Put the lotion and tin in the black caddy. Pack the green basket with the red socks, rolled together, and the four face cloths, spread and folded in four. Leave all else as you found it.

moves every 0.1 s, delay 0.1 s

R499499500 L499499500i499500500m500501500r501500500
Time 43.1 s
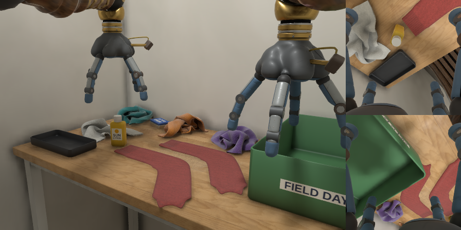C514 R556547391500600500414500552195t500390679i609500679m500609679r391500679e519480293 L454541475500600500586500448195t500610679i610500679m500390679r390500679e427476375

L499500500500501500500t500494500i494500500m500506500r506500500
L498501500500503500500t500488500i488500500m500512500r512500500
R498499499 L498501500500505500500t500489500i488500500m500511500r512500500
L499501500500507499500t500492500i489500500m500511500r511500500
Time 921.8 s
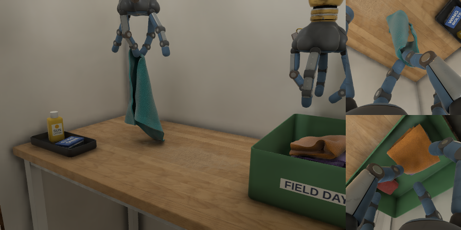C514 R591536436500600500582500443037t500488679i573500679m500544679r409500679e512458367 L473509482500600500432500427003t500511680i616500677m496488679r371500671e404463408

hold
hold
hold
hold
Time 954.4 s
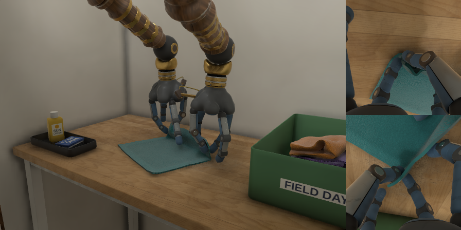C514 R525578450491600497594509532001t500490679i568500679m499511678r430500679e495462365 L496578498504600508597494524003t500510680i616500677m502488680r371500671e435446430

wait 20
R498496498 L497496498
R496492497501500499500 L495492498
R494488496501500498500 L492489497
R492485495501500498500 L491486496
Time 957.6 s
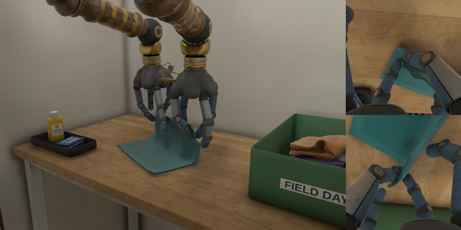C514 R513564443501600503595499533001t500490679i568500679m499511679r430500679e484466346 L484565493506599509597492523003t500510680i616500677m501487680r371500671e417459412

R482501489502500497500 L481501492500500499500
R482504488502500497500 L480503492501500499500
R482506488502500497500 L481505491
R483507488501500497500 L481507491500499498500
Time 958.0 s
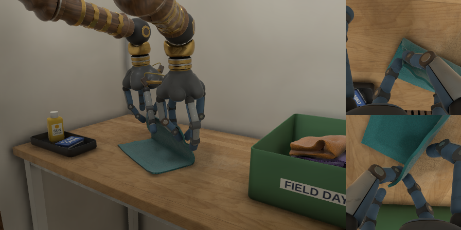C514 R505565439505600506594493532001t500490679i568500679m499511679r430500679e480466337 L476565489507599510597491523002t500509680i616500677m501488680r371500671e405463408

R483509490501500497500 L483510491500500498500
R484511490502500498500 L485511492501500499500
R487512492502500498500 L488512492501500499500
R489511493 L489511493500500499500
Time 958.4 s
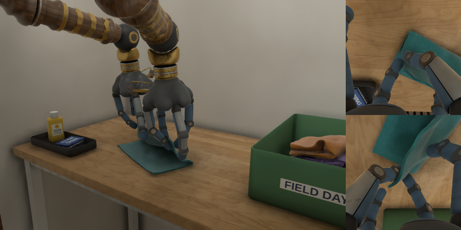C514 R498569434509599508594489532001t500490679i568500679m499511679r430500679e477466332 L469570485509599511597489523002t500509680i616500677m501488680r371500671e395465407

R491509494501500499500 L491509494
R495506496 L494506496500500499500
R498503498
R499500499
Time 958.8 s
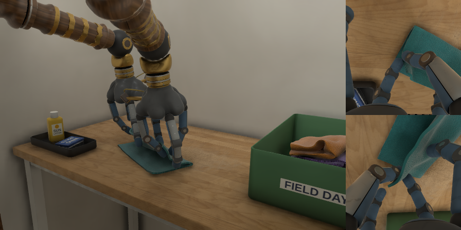C514 R495573433511599509594487532001t500490679i568500679m499511679r430500679e476466330 L466574484510599511596487523002t500509680i616500677m501488680r371500671e390466407

hold
hold
hold
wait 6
R499501499 L499501499
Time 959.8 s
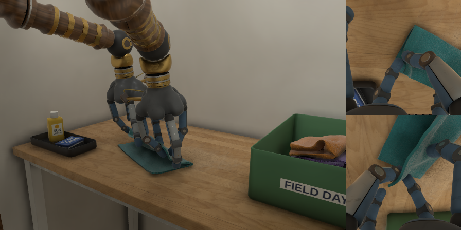C514 R495573433510599509594487532001t500490679i568500679m499511679r430500679e476466329 L466573484510599511596487523002t500509680i616500677m501488680r371500671e390466407

R497503498500500499500 L498503498
R496505497 L496504498501500499500
R496506497 L496505497
R496507497501500499500 L496507497
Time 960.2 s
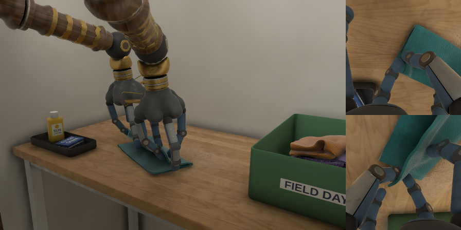C514 R494575432511599509594486532001t500490679i568500679m499511679r430500679e476466330 L465575483511599512596487523002t500509680i616500677m501488680r371500671e389466407

R496508498 L497507498
R498508498 L498507499
R500507499 L499506499
R500506500 L500505499501500499500
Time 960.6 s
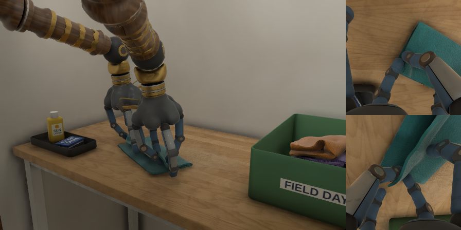C514 R493579431512599509594485532001t500490679i568500679m499511679r430500679e476466330 L464579483511599512596486523002t500509680i616500677m501488680r371500671e389466407

R500504500 L500504500
R500501499 L499502499500500500500
hold
hold
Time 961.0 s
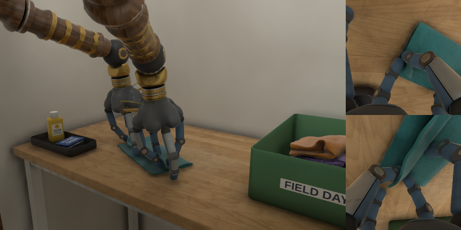C514 R493580432512599510594485532001t500490679i568500679m499511679r430500679e476466331 L464580483512599512596486523001t500509680i616500677m501488680r371500671e390466407

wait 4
Lt500502500m499498500
hold
Lt500502500m499498500
Lt500502500m500498500
Lt500502500m500498500
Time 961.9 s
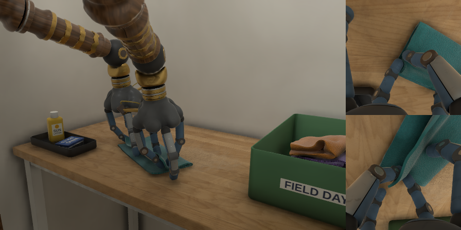C514 R493580432512599510594485532001t500490679i568500679m499511679r430500679e476466331 L464580483512599512596486523005t500511680i616500677m500486680r371500671e390466407

Lm500498500
Lt500500499m500498500
Lm500498500
Lm500498500
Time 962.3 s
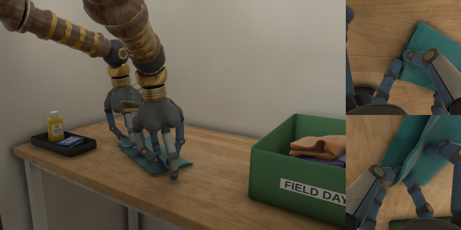C514 R493580432512599510594485532001t500490679i568500679m499511679r430500679e476466331 L464580483512599512596486523009t500512679i616500677m500484679r371500671e390466407

Lm500498500
Lm500498500
Lm500498500
Rt500493501m501499500 Lm500498500
Lm500498500
Rt500493501 Lm500498500
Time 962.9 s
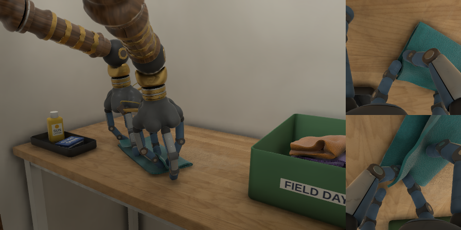C514 R493580432512599510594485532004t500487679i568500679m499510678r430500679e476466331 L464580483512599512596486523012t500512679i616500677m500480679r371500671e390466407

Rt500493501 Lm500498500
Rt500493501 Lm500498500
Rt500495500 Lm500498500
Rt500495499 Lm500498500
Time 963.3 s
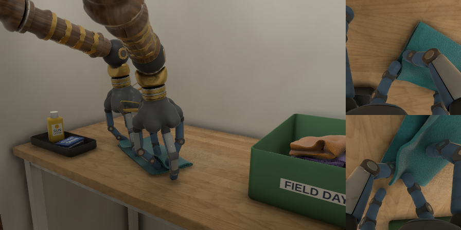C514 R493580432512599510594485532013t500478680i568500679m500510679r430500679e476466331 L464580483512599512596486523014t500512679i616500677m500478679r371500671e390466407

Rt500495499 Lm500498500
Rt500495499 Lm500498500
Rt500495499 Lm500498500
Rt500495499 Lm500498500
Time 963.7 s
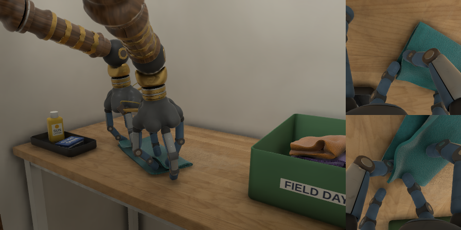C514 R493580432512599510594485532018t500472679i568500679m500510679r430500679e476466331 L464580483512599512596486523016t500512679i616500677m500476679r371500671e390466407

Rt500495498 Lm500498500
Rt500494499 Lm500498500
Rt500492500 Lm500498500
Rt500490502 Lm500498500
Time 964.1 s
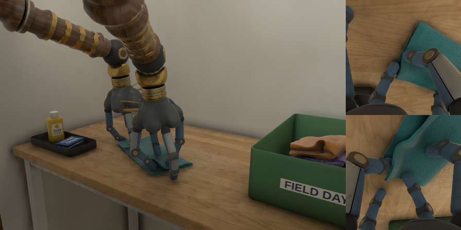C514 R493580432512599510594485532026t500465677i568500679m500510679r430500679e476466331 L464580483512599512596486523019t500512679i616500677m500474679r371500671e390466407

R499499499t500492501 Lm500498500
R497498498t500495501 L496497497m500498500
R494497496 L493495495m500498500
R492495495 L490492493m500498500
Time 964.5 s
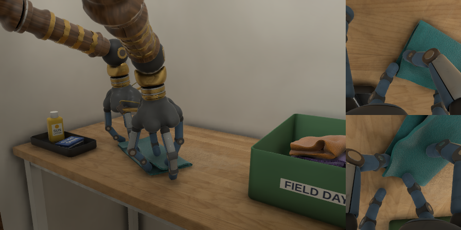C514 R493580431512599510594486532035t500456679i568500679m500510679r430500679e476466330 L463580482511599512596486523021t500512679i616500677m500471679r371500671e389466407

R491492494 L488489492m500498500
R491489494 L488485493m500498500
R492488495 L490481495m500498500
R494487496 L490479497499501501500m500498500
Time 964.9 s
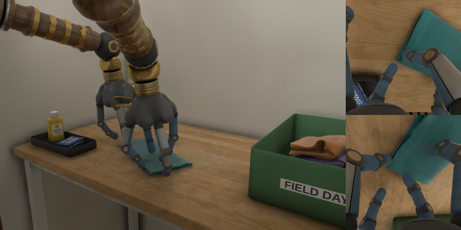C514 R489576429512599510594485532035t500455679i568500679m500510679r430500679e475466327 L458574479512599513596486523023t500512679i616500677m500469679r371500671e378466407

R495486498 L490479500498502502500m500498500e487500504
R497487499499502501500 L490479504497504503500m500498500
R498490501499504502500 L489480506496505503500m500498500
R499493503499506502500 L488480507496505504500m500498499
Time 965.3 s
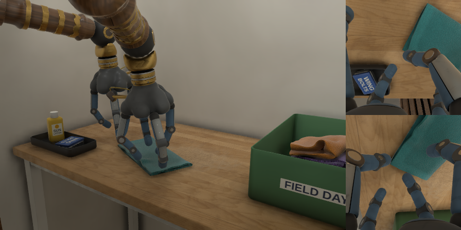C514 R487571428512599509594486531035t500455679i568500679m500510679r430500679e474466324 L454566480509599510597489520025t500512679i616500677m500467679r371500671e371466408

R500494504499507502500 L488480507497505504500m500498499
R500494504498507502500 L488479507497505504500
R500494505498507502500 L488480506497505504500m500498499
R501495505499507503500 L489480506497505504500m500498499
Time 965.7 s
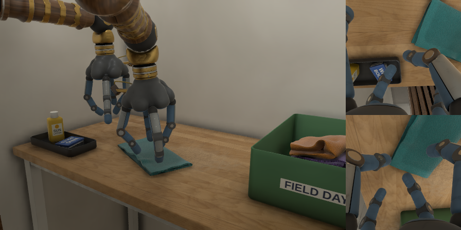C514 R487568430509599506597490521035t500455679i568500679m500510679r430500679e474466327 L449557483505600504599495512027t500512679i616500677m500465678r371500671e372466408

R501495504499507503500 L488480507497506504500m500497500
R500494504499507503500 L489479506499507503500m500496501
R500494505499507502500 L488479506500508502500m500496501
R500495505498507502500 L488480506500508501500m500496501
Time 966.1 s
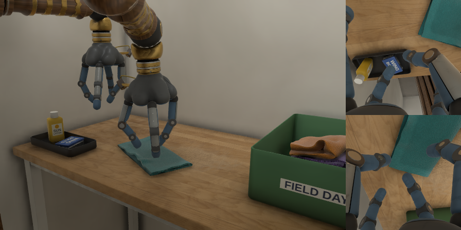C514 R487566433505600503599495509035t500455679i568500679m500510679r430500679e475466330 L443547486500600501600500501031t500512679i616500677m500462678r371500671e374466408

R500495504498507503500 L489480506500508500500m500496500
R500495503499507503500 L490481505500508500500m500496500
R501495504500506502500 L490484504499507500500m500496500
R500496503499504501500 L492488503499505501500e500499503
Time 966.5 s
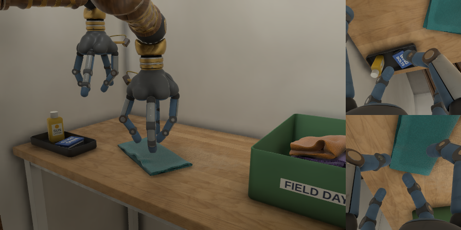C514 R487564435502600501600498498035t500455679i568500679m500510679r430500679e476466333 L438538489500600501599500488035t500512679i616500677m500457678r371500671e371466408

R500498501499503501500 L495491502500503501500e500499503
L498495500500502500500e502500500
hold
hold
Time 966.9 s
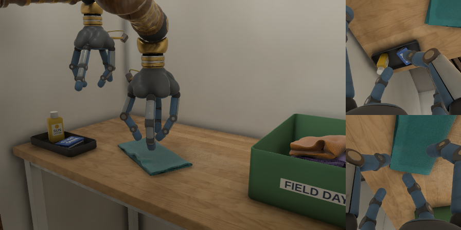C514 R487563436501600500600499495035t500455679i568500679m500510679r430500679e477466335 L436535490500600500599500484037t500512679i616500677m500455678r371500671e370466409

hold
Rt500503500i506500501m500502500r494500501
R500500501500502500500t500511500i570500485m500524501r432500484
R499500502500504500500t500504500i570500484m500525501r432500483
R499500504500505500500t500495500m500529500r450500482
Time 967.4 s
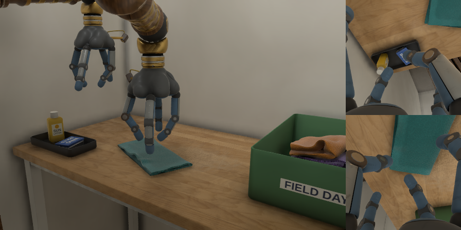C514 R487563436501600500600499492039t500462679i609500678m500521679r390500677e477466336 L436535490500600500599500484037t500512679i616500677m500455678r371500671e371466409

R499501505500507500500t500486500i522500485m500524500r482500489
R499501506501509500500t500485500m500521500r493500495
R499502507501510500500i507500494r493500495
R499502507500510500500
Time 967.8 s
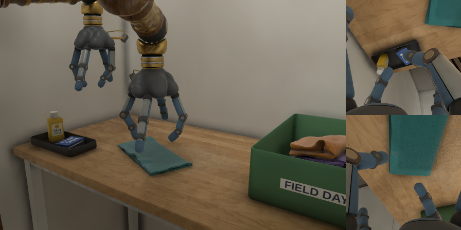C514 R486564439501600500598499480083t500447679i644500659m500551679r358500661e478466338 L436535490500600500599500484037t500512679i616500677m500455678r371500671e371466409

R499501507500510500500
R499501507500510500500
R499502507500510500500
R499502507501510500500
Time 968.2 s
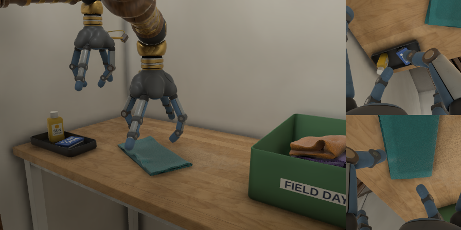C514 R486565443501600499594499465090t500445679i646500657m500555679r354500657e480466342 L436535490500600500599500484037t500512679i616500677m500455678r371500671e371466409

R499501507501510500500
R498502507500510501500
R499502507500510501500
R499501507501510500500
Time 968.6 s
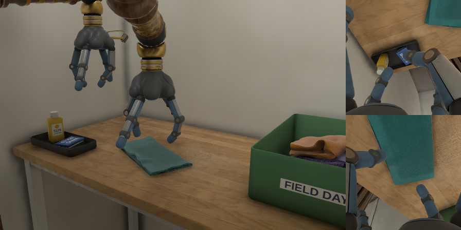C514 R485566446500600499587499450090t500445679i646500657m500555679r354500657e481466346 L436535490500600500599500484037t500512679i616500677m500455678r371500671e370466409

R499501507501510500500
R499502507500510500500
R499502507500510500500
R499501507501510500500
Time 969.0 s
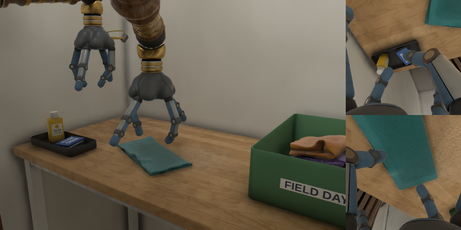C514 R485567449501600500579499439090t500445679i646500657m500555679r354500657e483466350 L436535490500600500599500484037t500512679i616500677m500455678r371500671e370466409

R499502507500510500500
R499502507500510500500
R499504508501510500500
R499509507501510500500
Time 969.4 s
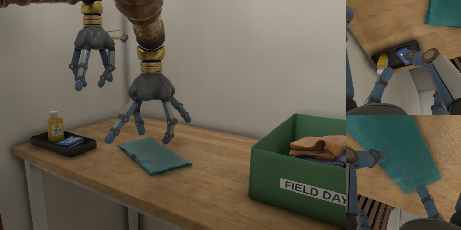C514 R484569454501600499566499425090t500445679i646500657m500555679r354500657e484465354 L436535490500600500599500484037t500512679i616500677m500455678r371500671e370466409

R499512507500509500500
R499513507500508500500
R499514506501508500500
R499512504501506500500
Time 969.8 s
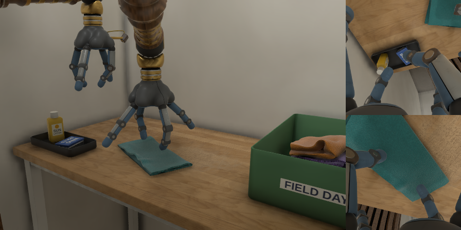C514 R484574458501600499555499417090t500445679i646500657m500555679r354500657e486464361 L436535490500600500599500484037t500512679i616500677m500455678r371500671e370466409

R500508502501504500500
hold
hold
hold
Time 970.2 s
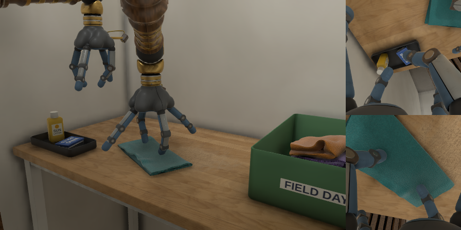C514 R484578459501600500551500414090t500445679i646500657m500555679r354500657e487463364 L436535490500600500599500484037t500512679i616500677m500455678r371500671e370466409

R500500499
hold
hold
R500502499
R500505499
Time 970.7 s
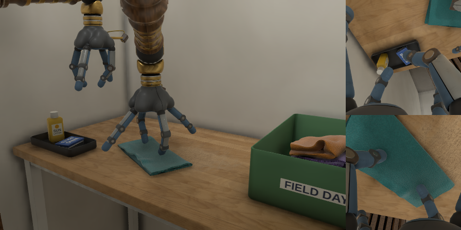C514 R484578459501600500551500414090t500445679i646500657m500555679r354500657e487463364 L436535490500600500599500484037t500512679i616500677m500455678r371500671e370466409

R500505500
R500505500
R500505500
R500505500
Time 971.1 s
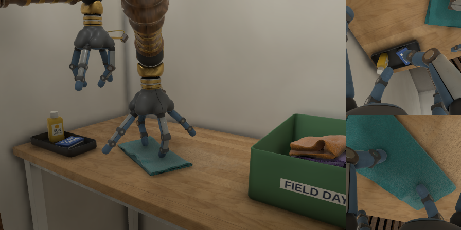C514 R484580459501600500551500414090t500445679i646500657m500555679r354500657e487463366 L436535490500600500599500484037t500512679i616500677m500455678r371500671e370466409

hold
hold
hold
Rt500504500m500496500
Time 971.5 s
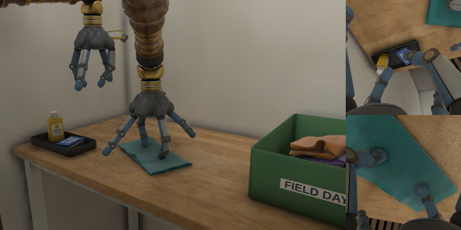C514 R484582459501600500551500414090t500445679i646500657m500555679r354500657e487462367 L436535490500600500599500484037t500512679i616500677m500455678r371500671e370466409

Rt500505500m500495500
hold
Rt500505500m500495500
Rt500505500m500495500
Rt500505500m500495500
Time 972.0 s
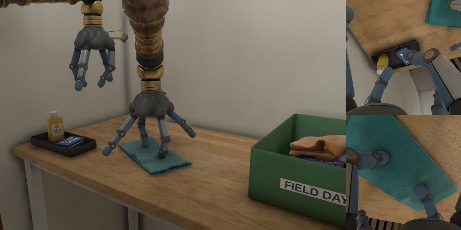C514 R484582459501600500551500414081t500450679i646500657m500551679r354500657e487462367 L436535490500600500599500484037t500512679i616500677m500455678r371500671e370466409

Rt500505500m500495500
Rt500505500m500495500
Rt500505500m500495500
Rt500505500m500495500
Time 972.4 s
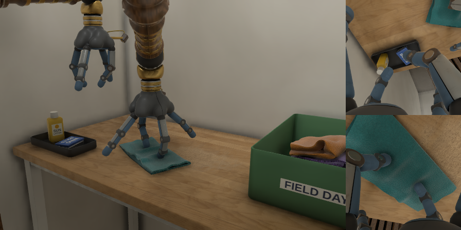C514 R484582459501600500551500414071t500456679i646500657m500547679r354500657e487462367 L436535490500600500599500484037t500512679i616500677m500455678r371500671e370466409

Rt500505500m500495500
Rt500505500m500495500
Rt500505500m500495500
Rt500505500m500495500
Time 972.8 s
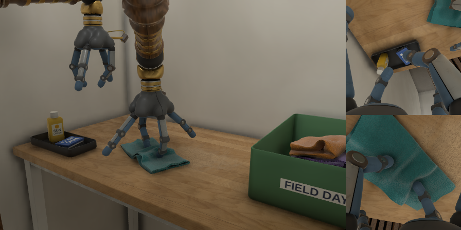C514 R484582460501600500551500414061t500462679i646500657m500542679r354500657e487462367 L436535490500600500599500484037t500512679i616500677m500455678r371500671e370466409

Rt500505500m500495500
Rt500506500m500495500
Rt500506500m500495500
Rt500506500m500495500
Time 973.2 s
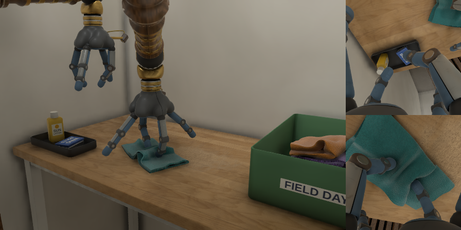C514 R484582460501600500551500414050t500468679i646500657m500537679r354500657e487462367 L436535490500600500599500484037t500512679i616500677m500455678r371500671e370466409

Rt500506500m500495500
Rt500506500m500495500
Rt500506500m500495500
Rt500506499m500495500
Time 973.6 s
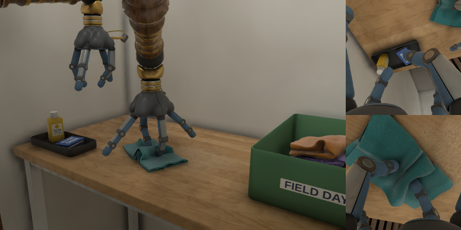C514 R484581460501600500551500414038t500475680i646500657m500532679r354500657e487462367 L436535490500600500599500484037t500512679i616500677m500455678r371500671e370466409

Rt500507499m500494500
Rt500506499m500494500
Rt500506500m500494500
Rt500506500m500494500
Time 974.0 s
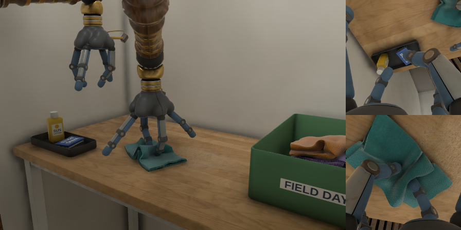C514 R484581460501600500551500414027t500481679i646500657m500527679r354500657e487462367 L436535490500600500599500484037t500512679i616500677m500455678r371500671e370466409

Rt500502499m500494499
Rt500503498m500497498
Rt500509495i498500503m500489494r502500502
Rt500515493i495500505m500482491r506500505
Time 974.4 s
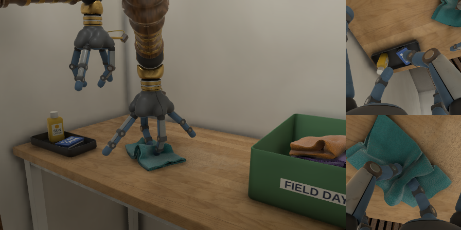C514 R484581460501600500551500414020t500484679i646500657m500523679r354500658e487462367 L436535490500600500599500484037t500512679i616500677m500455678r371500671e370466409

Rt500516491i492500506m500478488r508500507
Rt500513493i492500506r508500506
Ri492500506r508500506
Ri492500505r508500506
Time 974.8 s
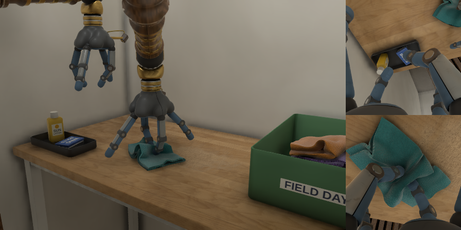C514 R484582460501600500551500414011t500489677i637500664m499520678r363500665e487462367 L436535490500600500599500484037t500512679i616500677m500455678r371500671e370466409

Ri492500505r508500505
Ri492500505r508500505
Ri492500505r506500504
Ri492500505r507500504
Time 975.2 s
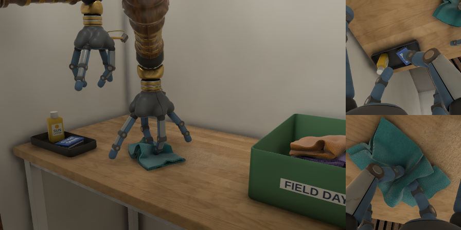C514 R484581460501600500551500414011t500489677i627500671m499520678r373500672e487462367 L436535490500600500599500484037t500512679i616500677m500455678r371500671e370466409

Ri491500504r505500503
Ri492500504r502500501
Rr502500501
hold
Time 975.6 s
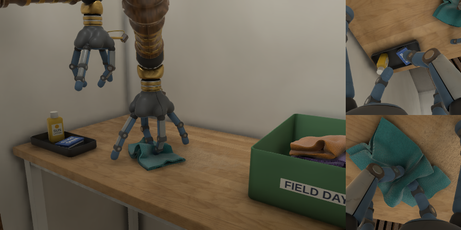C514 R484581460501600500551500414011t500489677i617500676m499520678r378500675e487462367 L436535490500600500599500484037t500512679i616500677m500455678r371500671e370466409

hold
Rr502500501
hold
hold
hold
Rr501500500
hold
Rr501500500
Rr503500501
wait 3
Rt500510494i501500500m501482490r499500500
Rt500499497i510500495m501492494r490500495
Rt500484500i523500486m501508499r480500489
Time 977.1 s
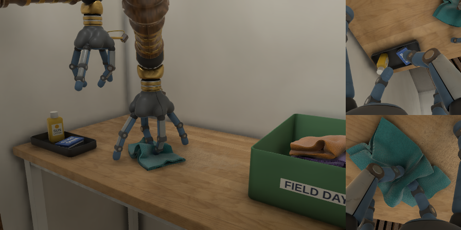C514 R484581460501600500551500414012t500489677i617500677m499520678r383500677e487462367 L436535490500600500599500484037t500512679i616500677m500455678r371500671e370466409

Rt500475502i522500486m501517501r480500487
Rt500476502i516500489m500518502r485500489
Rt500482502i511500491m500516503r489500491
Rt500488501m500511502r491500493
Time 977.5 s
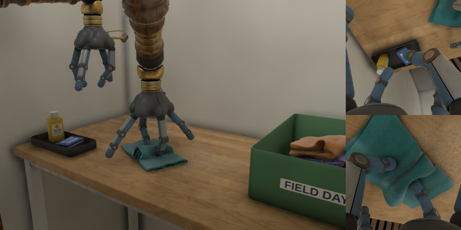C514 R484582459501600500551500414050t500464678i641500662m500534678r361500663e487462367 L436535490500600500599500484037t500512679i616500677m500455678r371500671e370466409

hold
Rt500504499i501500500m500496499r500500499
Rt500512497i494500505m500486495r504500503
Rt500517495i492500506m500479492r508500506
